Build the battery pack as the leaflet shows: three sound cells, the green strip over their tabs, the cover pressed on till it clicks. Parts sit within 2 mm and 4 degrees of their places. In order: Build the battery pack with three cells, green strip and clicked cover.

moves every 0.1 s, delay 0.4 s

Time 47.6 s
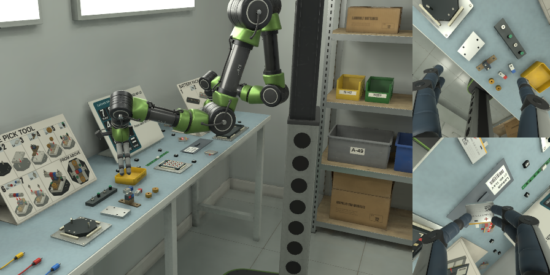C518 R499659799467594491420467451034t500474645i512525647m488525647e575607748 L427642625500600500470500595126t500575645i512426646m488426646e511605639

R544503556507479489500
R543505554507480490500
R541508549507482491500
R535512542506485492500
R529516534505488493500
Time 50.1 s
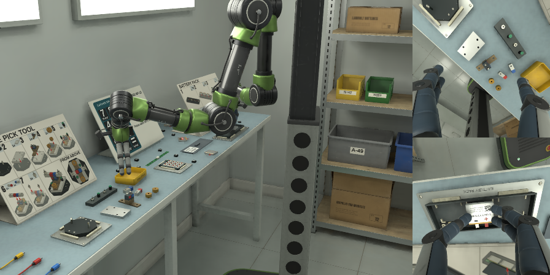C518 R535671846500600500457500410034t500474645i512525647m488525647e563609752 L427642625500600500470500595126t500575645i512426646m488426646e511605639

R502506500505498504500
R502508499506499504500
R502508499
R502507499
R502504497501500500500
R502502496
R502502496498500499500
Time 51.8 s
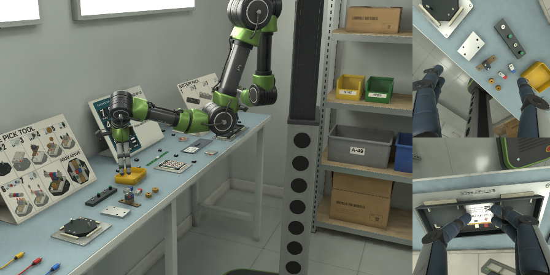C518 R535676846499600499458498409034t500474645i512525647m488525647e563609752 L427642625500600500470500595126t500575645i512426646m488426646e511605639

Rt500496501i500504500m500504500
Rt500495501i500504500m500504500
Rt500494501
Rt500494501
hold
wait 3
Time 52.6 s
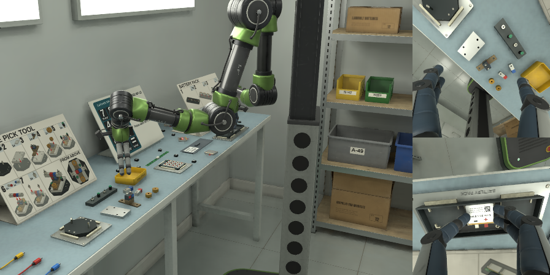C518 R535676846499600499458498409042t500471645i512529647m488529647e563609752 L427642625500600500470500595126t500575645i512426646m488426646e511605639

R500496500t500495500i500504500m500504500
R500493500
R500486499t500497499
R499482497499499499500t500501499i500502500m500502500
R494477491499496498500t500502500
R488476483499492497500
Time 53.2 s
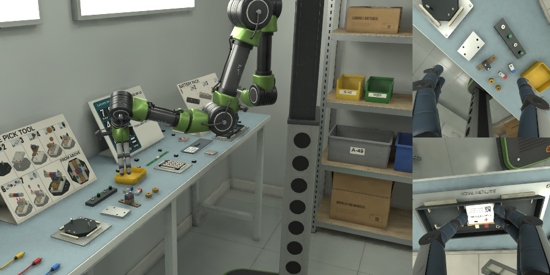C518 R535676846499600499458498409047t500466646i512530647m488530647e563609752 L427642625500600500470500595126t500575645i512426646m488426646e511605639

R480478472498487495500
R474482463498483494500
R468489454497479492500
R465494447496476492500
R463497443496473491500
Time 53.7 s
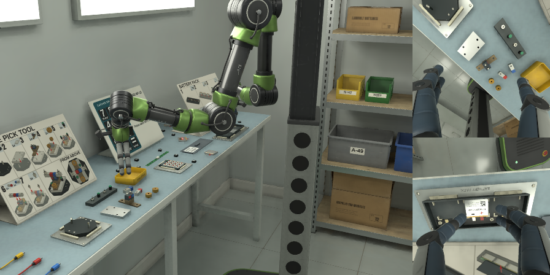C518 R533669843501600498462499408052t500465646i512533646m488533646e564609751 L427642625500600500470500595126t500575645i512426646m488426646e511605639

R463498441496471491500
R465499439497470492500
R468500438497470494500
R474500438497469497500
R479501439497468500500
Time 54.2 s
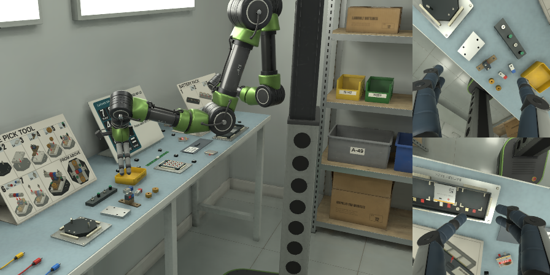C518 R520664824513599497491498400052t500465646i512533646m488533646e571608746 L427642625500600500470500595126t500575645i512426646m488426646e511605639

R486501441496468503500
R492501443496468506500
R498502447495469509500
R502503451494470511500
R504505457494474511500
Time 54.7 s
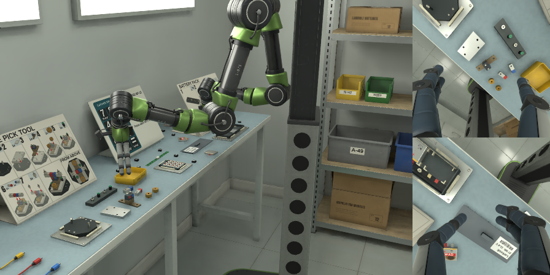C518 R507663798522597503535494407052t500465646i512533646m488533646e581606749 L427642625500600500470500595126t500575645i512426646m488426646e511605639

R505507463494478511500
R504509472495482509500
R504509480495487507500
R503509488497492504500
R502508494498496502500
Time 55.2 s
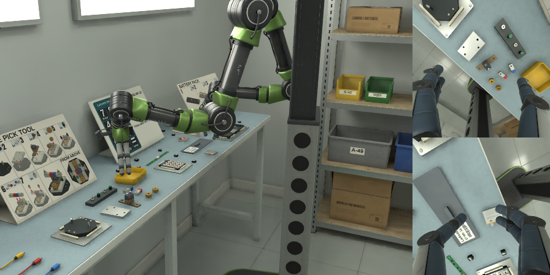C518 R505664778512599505570495429052t500465646i512533646m488533646e598601754 L427642625500600500470500595126t500575645i512426646m488426646e511605639

R501505497
R501502499
hold
hold
hold
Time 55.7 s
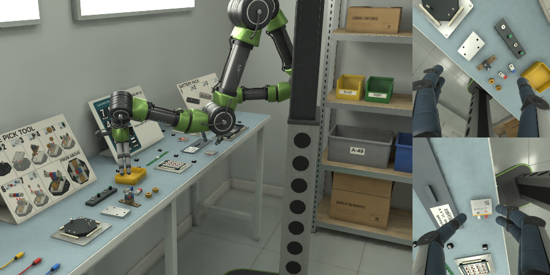C518 R506668768501600501584500446052t500465646i512533646m488533646e606598756 L427642625500600500470500595126t500575645i512426646m488426646e511605639

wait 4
R501503500
R501508500
R501515499500500501500
R500520499
R500521499
R500520499
R500515500
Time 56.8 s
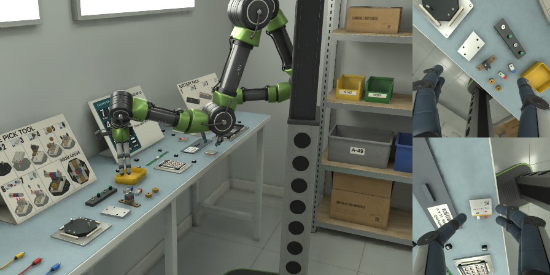C518 R506670768501600500584500446052t500465646i512533646m488533646e605598756 L427642625500600500470500595126t500575645i512426646m488426646e511605639

R501510500
hold
hold
R501500500
Rt500505500i500496500m500496500
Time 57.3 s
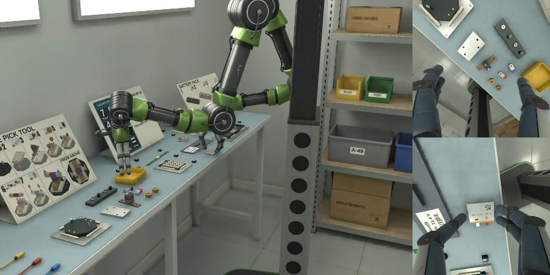C518 R506678767500600500584500446052t500465646i512533646m488533646e604599757 L427642625500600500470500595126t500575645i512426646m488426646e511605639

Ri500495500m500495500
Rt500505500m500495500
Rt500501500i500499500m500499500
Rt500505499i500497500m500497500
Rt500506498i500496499m500496499
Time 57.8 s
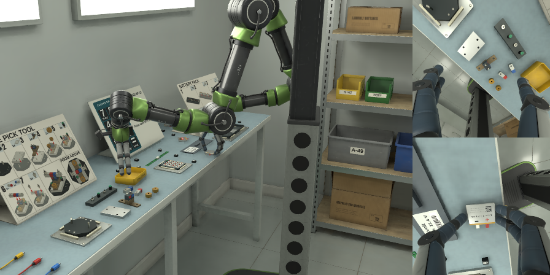C518 R506679767500600500584500446050t500466646i512533646m488533646e603599757 L427642625500600500470500595126t500575645i512426646m488426646e511605639

Rt500507498i500495499m500495499
hold
Rt500504500i500496500m500496500
Rt500503500i500496500m500496500
Rt500504499i500496499m500495499
Rt500505499i500495499
Rt500506499m500495499
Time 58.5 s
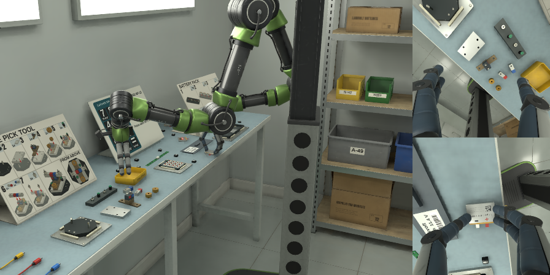C518 R506679767500600500584500446037t500474644i512528646m488528646e604599757 L427642625500600500470500595126t500575645i512426646m488426646e511605639

Rt500507498i500495499m500495499
R502499500t500508498i500494499m500494499
R502496500
R501490500
R500482501
R500475501
R499470505500503499500
R497468510501506498500
R495471518502510496500
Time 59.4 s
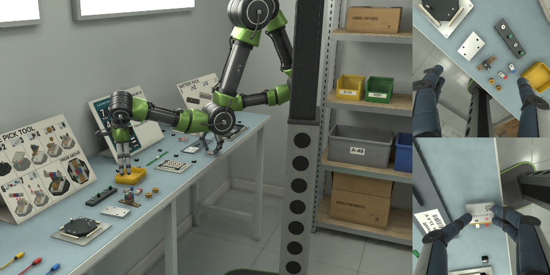C518 R506678767500600500584500446034t500475644i512526646m488526646e604599757 L427642625500600500470500595126t500575645i512426646m488426646e511605639

R493476527503515494500
R492483537503520493500
R492489546503525492500
R495493554503529492500
R500495560503531493500
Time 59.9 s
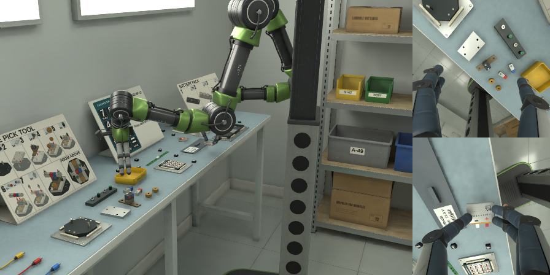C518 R505666770502600501581499442034t500475644i512526646m488526646e604599755 L427642625500600500470500595126t500575645i512426646m488426646e511605639

R508497564503531495500
R516498566502530497500
R523500566502529500500
R529500565502528502500
R535501564503526504500
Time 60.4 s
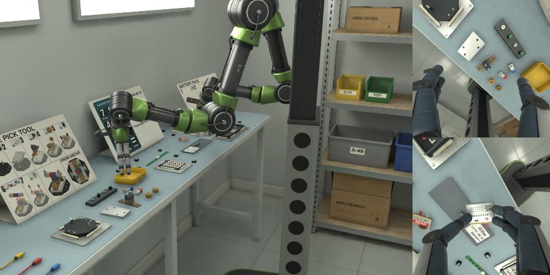C518 R502661789513599502555494417034t500475644i512526646m488526646e587605749 L427642625500600500470500595126t500575645i512426646m488426646e511605639

R538501563503525505500
R541502561504524505500
R541502560504523504500
R542502559504523504500
R543501559503522504500
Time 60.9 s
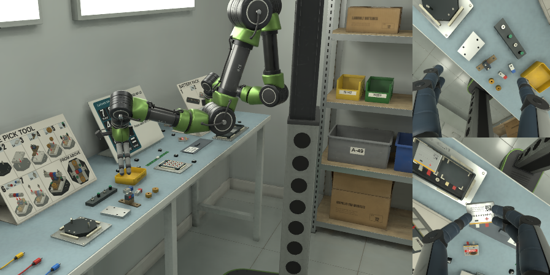C518 R511661816513599497516495401034t500475644i512526646m488526646e574607747 L427642625500600500470500595126t500575645i512426646m488426646e511605639

R542503556503521504500
R540506551503519503500
R535510543502516502500
R529514535502513502500
R521517525501509501500
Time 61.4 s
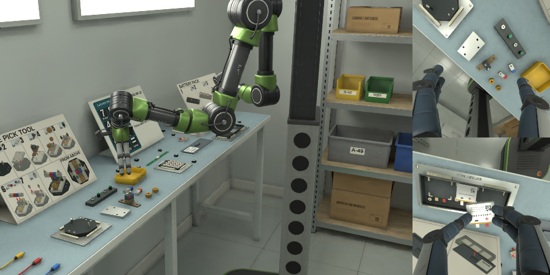C518 R527661842505600498482499402034t500475644i512526646m488526646e565609751 L427642625500600500470500595126t500575645i512426646m488426646e511605639

R513518516501506501500
R507517508
R504513503
R502509500501500500500
hold
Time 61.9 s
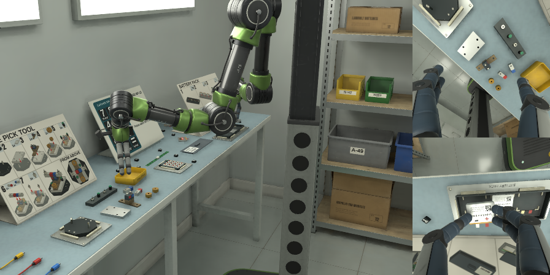C518 R541666860500600499460499408034t500475644i512526646m488526646e560609762 L427642625500600500470500595126t500575645i512426646m488426646e511605639

hold
hold
hold
hold
hold
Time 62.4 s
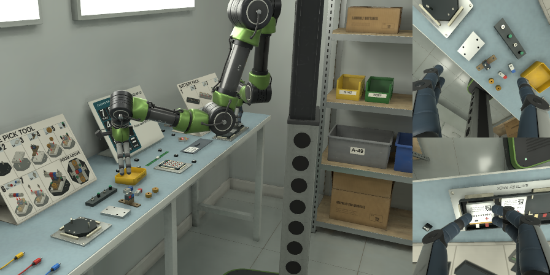C518 R542671862500600500458500409034t500475644i512526646m488526646e559609763 L427642625500600500470500595126t500575645i512426646m488426646e511605639

R500501500502500502500
R500503500504500503500
R501506499506500504500
R501507499506500503500
R501507499505500502500
R501507499
R502504497
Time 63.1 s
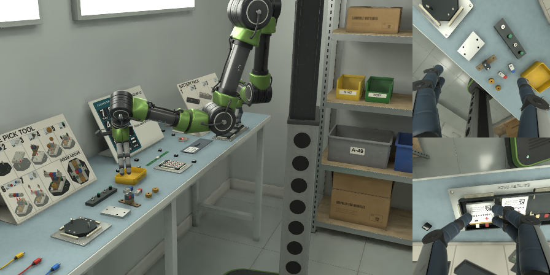C518 R542672862498600502458501409034t500475644i512526646m488526646e560609762 L427642625500600500470500595126t500575645i512426646m488426646e511605639

R502502496
R502502496497500499500
R501502499495500498500
R500503501493500497500
R500504502493500497500
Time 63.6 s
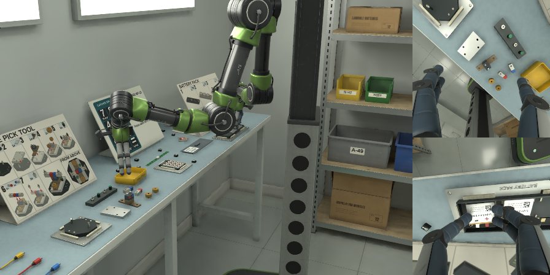C518 R542675861496600508458505409034t500475644i512526646m488526646e561609759 L427642625500600500470500595126t500575645i512426646m488426646e511605639

hold
hold
hold
hold
Rt500505499i500496499m500496499
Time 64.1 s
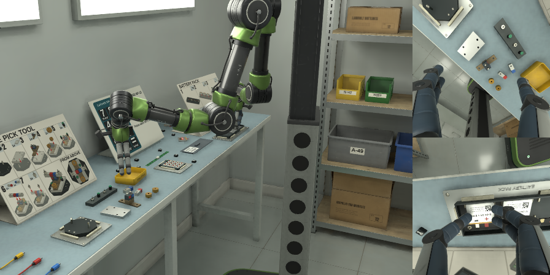C518 R542676861499600501458500409034t500475645i512526646m488526646e560609762 L427642625500600500470500595126t500575645i512426646m488426646e511605639

Rt500499500i500500499m500500499
Rt500495501i500503500m500503500
hold
Rt500494501i500503501m500503501
Rt500495501
Rt500496501
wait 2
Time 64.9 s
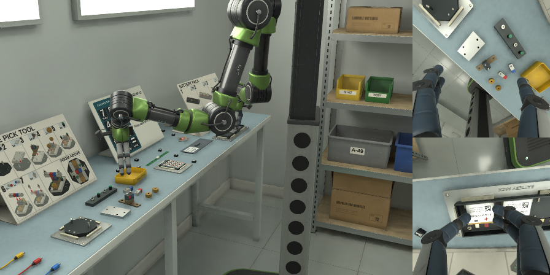C518 R542676861499600500458499409039t500472645i512528646m488528646e559609763 L427642625500600500470500595126t500575645i512426646m488426646e511605639

R501497500t500501500 L500498503500501500500t500492500i500509500m500509500
R501493500 L499496508t500488500i500512500m500513500
R502486499 L497493517500503501500t500489500i500512500m500512500
R504481497t500501500 L494489526500504501500t500489500i500511500m500511500
R509477491 L492486537500507502500t500489500i500512500m500512500
R515476484499500500500t500501499 L490482546500508502500t500489500i500511500m500512500
